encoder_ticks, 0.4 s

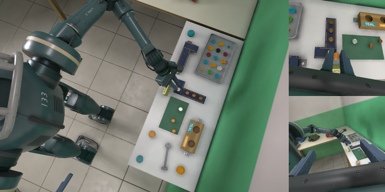R joints 21 24 14 133 -72 85 -22, 337 -130 1173, 13 99 -8, 99 -13 -3, 110. L joints 32 79 -52 113 -129 40 34, 487 364 887, 63 -12 -76, -18 -98 1, 16. Torso joints 407. Base. Camera 448 52 1847, -8 21 -97, 92 38 0
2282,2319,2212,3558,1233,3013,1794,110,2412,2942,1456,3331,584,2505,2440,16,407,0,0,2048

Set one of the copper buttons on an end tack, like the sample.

2283,2319,2212,3558,1233,3013,1794,110,2359,3026,1459,3264,592,2425,2514,0,407,0,0,2048
